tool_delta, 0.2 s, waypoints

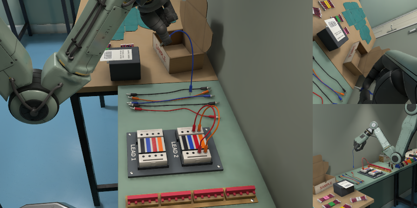R 33 370 715, 46 88 5, -10 0 99, 0, tips 22 44 129, 25 65 131, 8 53 77, -13 52 68. Base. Camera 633, 0 64 77, 100 -1 0

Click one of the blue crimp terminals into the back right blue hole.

R500500500t501506497i501495497m500500500r500500500 B500500500
